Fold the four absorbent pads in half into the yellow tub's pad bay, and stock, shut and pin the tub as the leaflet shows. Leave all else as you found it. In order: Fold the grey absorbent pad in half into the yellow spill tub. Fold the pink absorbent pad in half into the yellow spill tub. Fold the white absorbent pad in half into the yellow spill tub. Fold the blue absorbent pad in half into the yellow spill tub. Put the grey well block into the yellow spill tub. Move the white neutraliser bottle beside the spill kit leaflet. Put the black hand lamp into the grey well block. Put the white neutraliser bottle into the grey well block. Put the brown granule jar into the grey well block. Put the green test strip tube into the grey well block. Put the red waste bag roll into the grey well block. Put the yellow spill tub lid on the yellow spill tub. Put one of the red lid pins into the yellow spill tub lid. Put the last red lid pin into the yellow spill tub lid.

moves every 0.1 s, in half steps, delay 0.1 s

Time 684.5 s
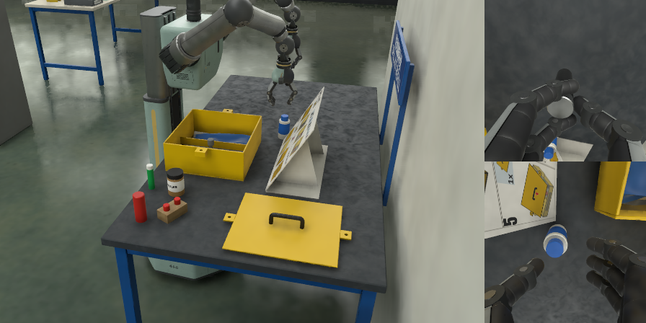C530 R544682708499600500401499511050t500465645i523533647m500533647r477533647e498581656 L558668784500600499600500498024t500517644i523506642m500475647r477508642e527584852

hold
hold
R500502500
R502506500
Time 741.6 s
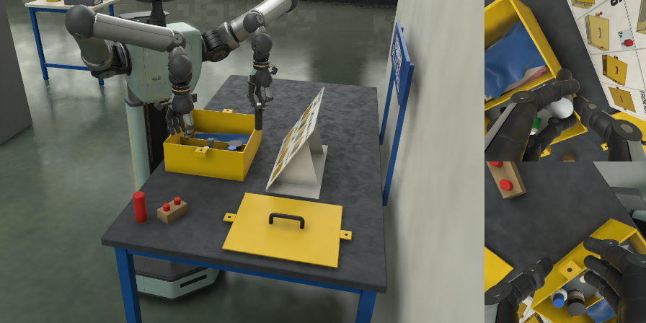C530 R452672609499600501438499578038t500474645i523530647m500530646r477530646e380580608 L518668659499600499572500431024t500517644i523506642m500475647r477508642e544583730

R461506438t500486500i500510500m500510500r500510500 L434496483500496500500
R461506436500498500500t500490500i500508500m500508500r500508500 L432496484500496500500
R461508436i500505500 L432496483500494500500e475480455
R463508438 L434496483500494500500e473480455
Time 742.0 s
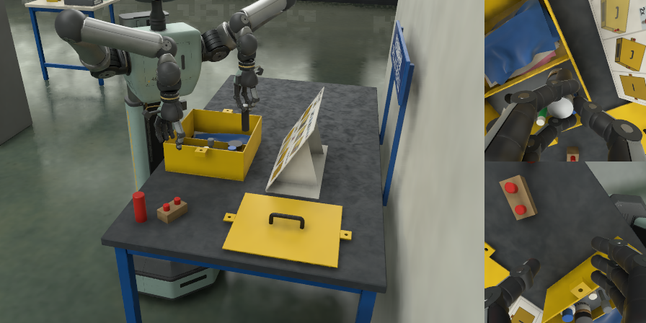C530 R444674595499600501437499578061t500460645i523539647m500539646r477539646e373582606 L504668656500600499574499433024t500517644i523506642m500475647r477508642e541580722

R463506436 L434496483500496502500e475484455
R463506436 L434498483500496502500e474488453
R463510438 L432498483500494500500e470488450
R463514438 L428498482500494500500e467490447
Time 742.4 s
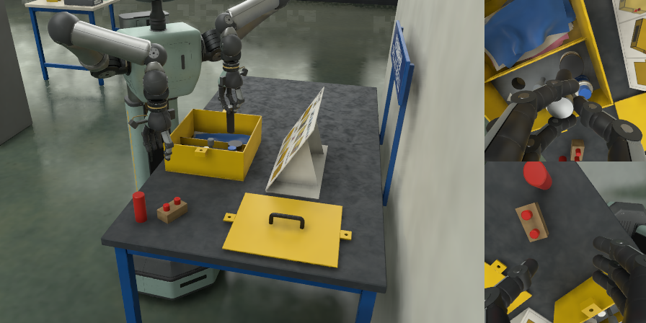C530 R436676581499600501437499578064t500458645i523540647m500540646r477540646e368584604 L490668652500600499577500436024t500517644i523506642m500475647r477508642e535576712

R466516443 L424498481500494502500e465492447
R468520452 L426498481500494502500e462492450
R471524456 L426500483498492502500
R476526462 L428500484498492500500
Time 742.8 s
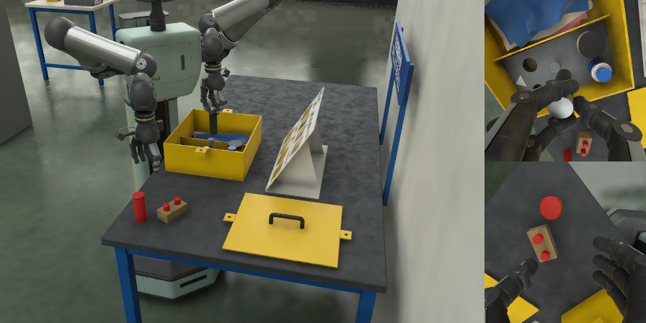C530 R429680568499600501438499578064t500458645i523540647m500540646r477540646e365587602 L474668647500600499580500440024t500517644i523506642m500475647r477508642e527574701

R479526466 L428500484500494500500
R478528468500498500500 L428500484500494502500
R480530471e497530485 L430502484500494502500
R481528475e497530485 L436502485500494502500
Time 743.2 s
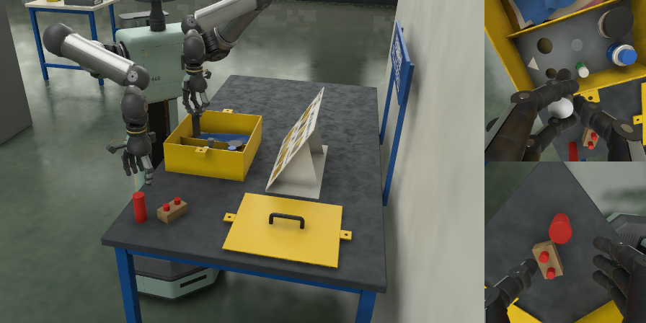C530 R424686560499600501437499577064t500458645i523540647m500540646r477540646e365591600 L458668643500600499583500444024t500517644i523506642m500475647r477508642e517573690

R486520482 L451500491500494500500
R492510490 L470498495
L487498501
R502498502
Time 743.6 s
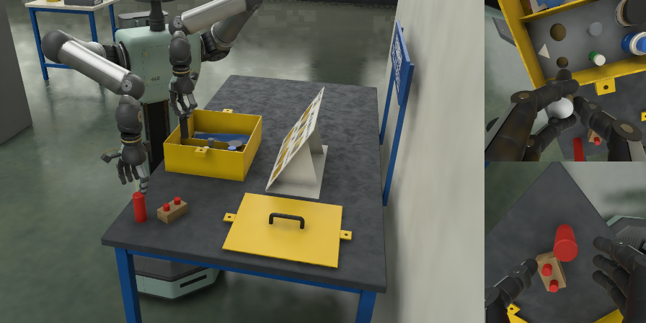C530 R421691556499600501437499577064t500458645i523540647m500540646r477540646e364596598 L448668641500600499585500447024t500517644i523506642m500475647r477508642e508573683

hold
hold
hold
hold
hold
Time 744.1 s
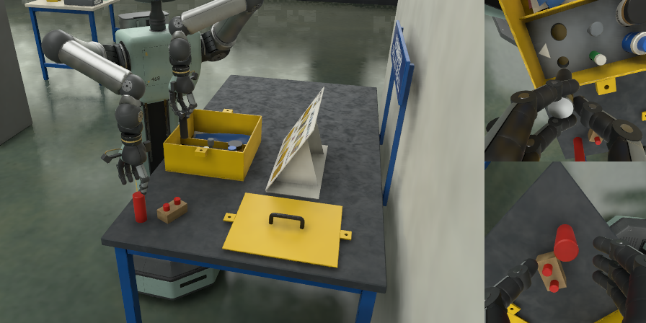C530 R421691556499600501437499577064t500458645i523540647m500540646r477540646e364596598 L448668641500600499585500447024t500517644i523506642m500475647r477508642e508573683

R503498505 L503498503
hold
hold
hold
R500502502 L501504504500496502500
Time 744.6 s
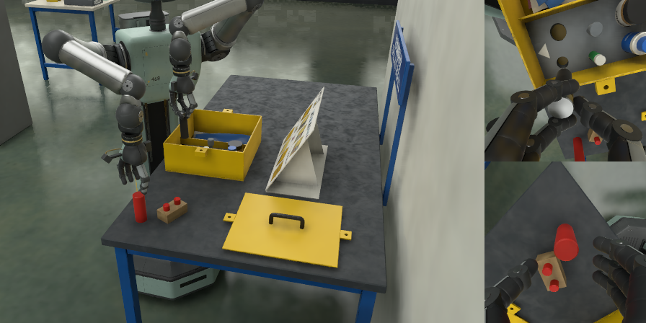C530 R422691556499600501437499578064t500458645i523540647m500540646r477540646e364596598 L449668641500600499585500447024t500517644i523506642m500475647r477508642e509573683

R499506504498502500500 L501512506500492502500
R499514504 L502522509499486504500e510512494
R497522503e494524490 L502530509497480503500
R497524505e492530488 L502534509497480503500
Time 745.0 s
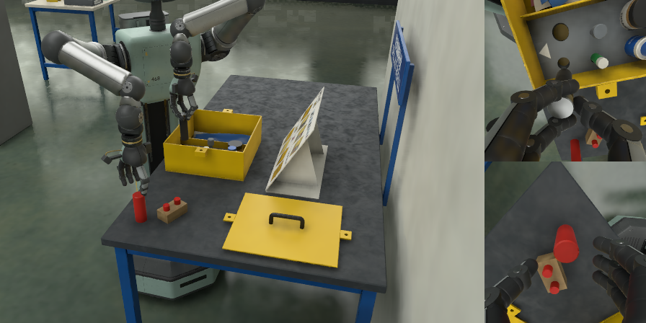C530 R421693556500600500437500578064t500458645i523540647m500540646r477540646e364597598 L449671641498600499588501452024t500517644i523506642m500475647r477508642e510575682

R497524503498502500500e494526490 L501536506499484504500
R500520502 L501532504
R501518504 L501532504
R501516504 L501530504500498500500
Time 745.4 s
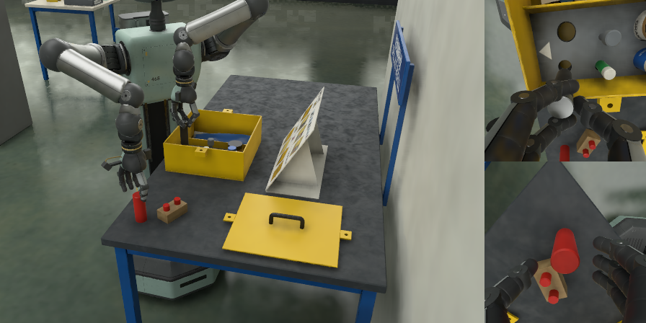C530 R421698556500600500438500579064t500458645i523540647m500540646r477540646e362602596 L449679642496600498593503463024t500517644i523506642m500475647r477508642e512579679

R499516504 L499530504
R500516502 L500528502
R502516502 L500526502
R502510502 L502518502
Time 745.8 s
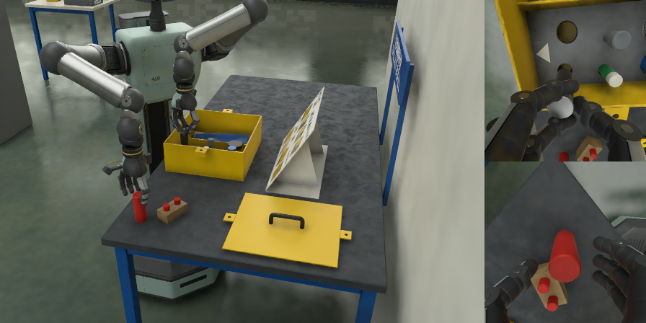C530 R421702556500600500438500579064t500458645i523540647m500540646r477540646e362604595 L449686642496600498593503464024t500517644i523506642m500475647r477508642e512583676

R501504504 L501512504
R499502504
hold
hold
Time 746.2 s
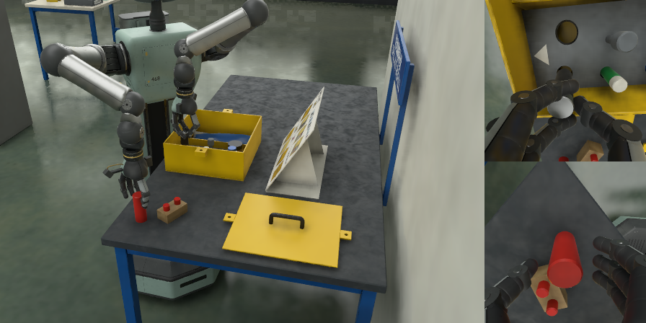C530 R421704556500600500438500579064t500458645i523540647m500540646r477540646e362605595 L449689642496600498593503464024t500517644i523506642m500475647r477508642e512585674

hold
Rt500504500i500496500m500496500r500496500 L502500502
Rt500505500i500495500m500495500r500495500
Rt500505500i500495500 L502504502
Rt500505500i500495500m500495500r500495500 L502506502
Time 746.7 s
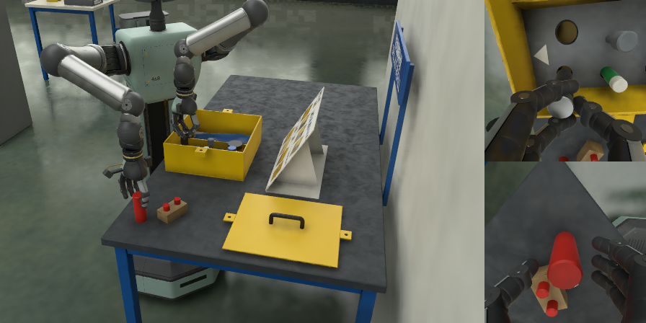C530 R421704556500600500438500579060t500460645i523538647m500538646r477538646e362605595 L449690642496600498593503464024t500517644i523506642m500475647r477508642e512585674

Rt500505500i500495500m500495500r500495500 L502508502
Rt500505500i500495500r500495500 L502508502
Rt500505500i500495500m500495500r500495500 L500506502
Rt500505500i500495500m500496500r500495500 L500506502
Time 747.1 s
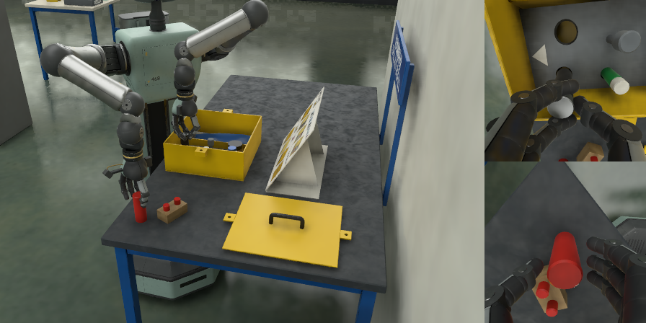C530 R421704556500600500438500579050t500465645i523533647m500533646r477533646e362605595 L449692642496600498593503464024t500517644i523506642m500475647r477508642e512586673

Rt500505500i500495500m500496500r500495500 L501508504
Rt500505500i500495500m500496500r500495500 L501508504
Rt500505500i500495500m500496500r500495500 L502504502
Rt500505500i500495500m500496500r500495500
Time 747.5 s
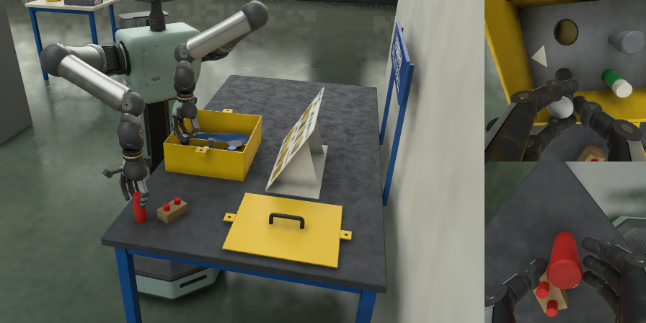C530 R421704556500600500438500579040t500470645i523527647m500528646r477527646e362605595 L449694642496600498593503464024t500517644i523506642m500475647r477508642e512587672

Rt500505500i500495500m500496500r500495500 L500500502
Rt500501500i500495500m500501500r500496500
Ri500495500r500496500
Rt500499500i500495500r500496500
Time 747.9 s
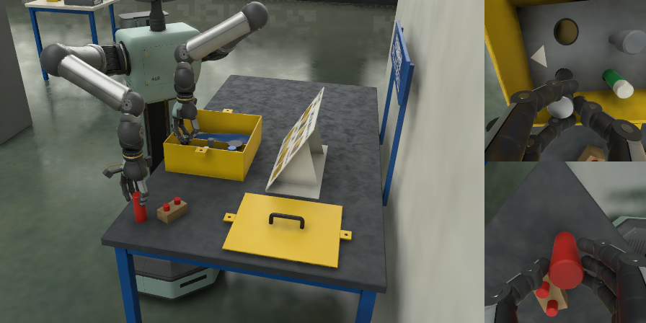C530 R421704556500600500438500579035t500474645i523521647m500526647r477521646e362605595 L449694642496600498593503464024t500517644i523506642m500475647r477508642e512588672

Ri500495500r500496500
Ri500495500r500496500 L501500504
Ri500495500r500496500 L501504504
Ri500495500r500495500 L502508502
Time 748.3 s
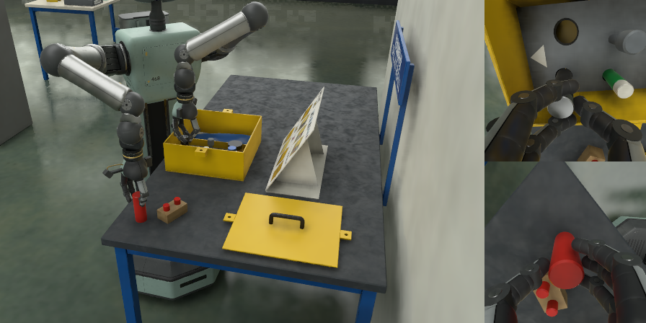C530 R421704556500600500438500579036t500473645i523516647m500527646r477517646e362605595 L449694642496600498593503464024t500517644i523506642m500475647r477508642e512588672

Ri500495500r500501500 L500512502
Ri500495500r500501500 L500516502
Ri500495500 L502518502e495508493
Ri500495500 L502518502
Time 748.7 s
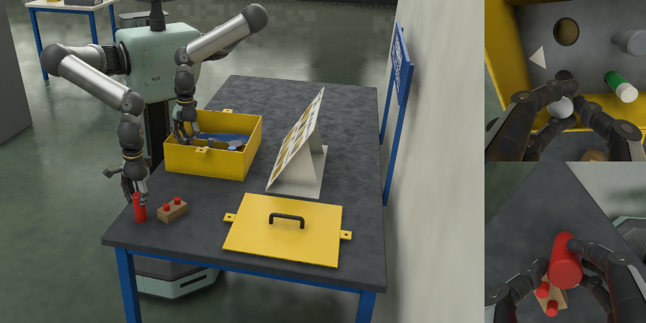C530 R421704556500600500438500579037t500472645i523510647m500527646r477517647e362605595 L449697642496600498593503464024t500517644i523506642m500475647r477508642e512590671

Rt500504499i500499499m500499500r500498499 L500514502
Rt500511497i500496498m500495499r500494498 L500510502
Rt500517494i500494496m500492498r500491497 L502506502
Rt500514496i500495498m500493499r500492498
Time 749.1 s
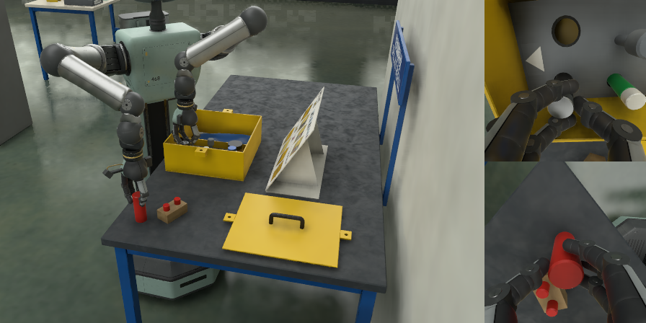C530 R421704556500600500438500579034t500474645i523506646m500526646r477516646e362605595 L449701642496600498593503464024t500517644i523506642m500475647r477508642e511591669

Rm500492498r500491497 L501500504
Ri500499500m500491498r500490497
hold
Lt500505500i500492503m500497500r500494501
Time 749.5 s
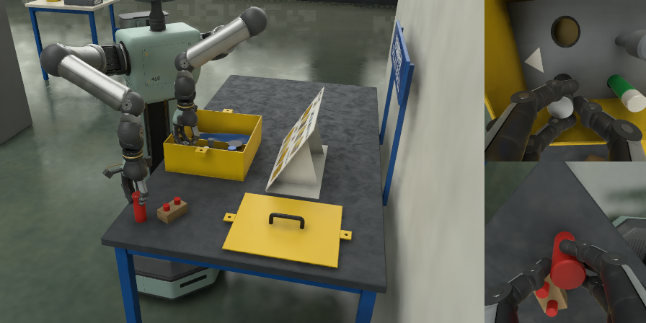C530 R421704556500600500438500579032t500476644i523503645m500527646r477516647e362605595 L449701642496600498593503464024t500517644i523506642m500475647r477508642e511592669

Lt500510499i500495500m500492500r500495500
Lt500509499i500495500r500495500
Lt500510499i500495500m500492500r500495500
Lt500504500i500495500m500497500r500495500
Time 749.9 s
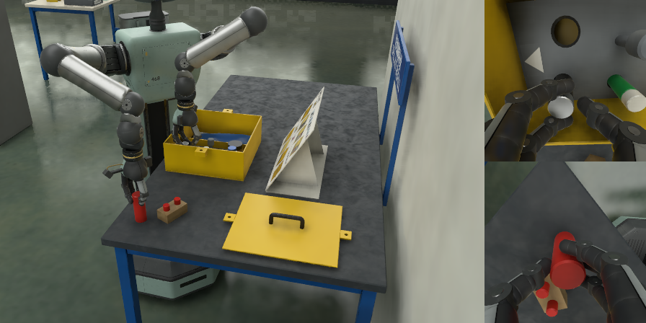C530 R421704556500600500438500579032t500476644i523503645m500526646r477516647e362605595 L449701642496600498593503464038t500524644i523501643m500469647r477504642e511592669

Lt500500501i500494501m500501500r500495500
Li500493501m500502500r500494501
Li500493501r500493501
Li500493501r500493502
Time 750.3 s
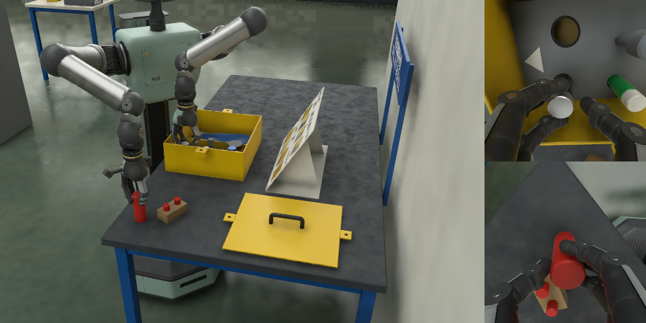C530 R421704556500600500438500579032t500476644i523503645m500526646r477516647e362605595 L449701642496600498593503464040t500526644i523493644m500468647r477498643e511592669

Lt500499500i500492502r500492502
Ri500501500 Li500492502r500492502
Li500492502r500492502
Li500492501r500492501
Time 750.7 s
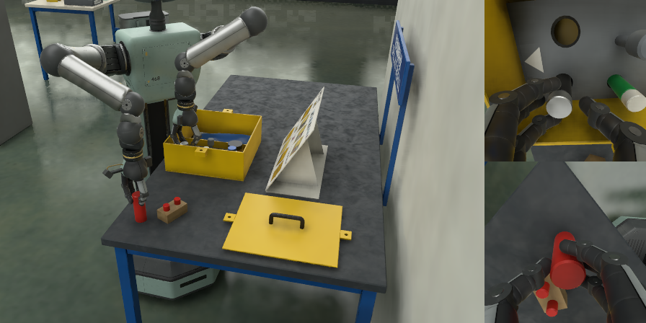C530 R421704556500600500438500579032t500476644i523503645m500526646r477516647e362605595 L449701642496600498593503464039t500525645i523485646m500468647r477489645e511592669

R502496502 Li500493500r500492501
R502492502 L500492502i500493500r500492501
R502484502 L499484504i500492500r500492501
R499472504 L501472504i500492501r500492501
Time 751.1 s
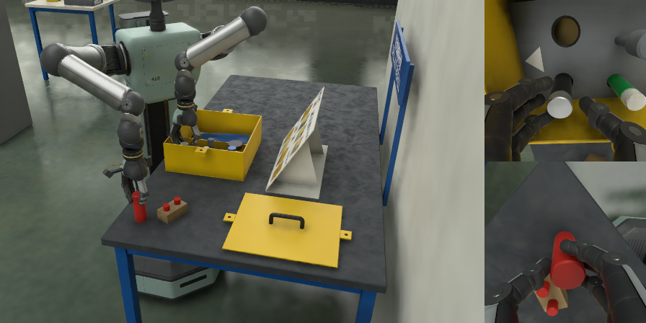C530 R421704556500600500438500579032t500476644i523503644m500526646r477516647e362605595 L449700642496600498593503464039t500525645i523476646m500468647r477480646e511591669

R499464504 L501464504t500501500i500492500m500499500r500492500
R501458504t500513496m500490498r500489496 L501456504r500492500
R503456505t500514495i500499500m500489497r500488495 L505454505r500493500
R507446514t500516494i500498500m500488497r500487495 L518448504500502500500
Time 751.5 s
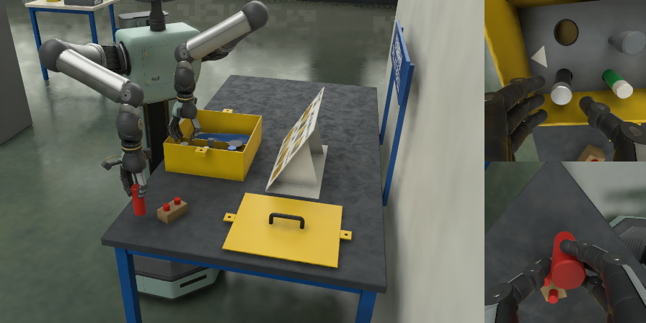C530 R421696557500600500438500579032t500476644i523503644m500526646r477516647e361602596 L449692642496600498593503464040t500526645i523468646m500468647r477471647e512587672

R508438527t500517494 L534444506500504498500e519466541
R512432540m500487497r500487495 L550442505500506498500e525464551
R515432551 L560444507501508496500
R520436558e501456523 L567450511501508496500
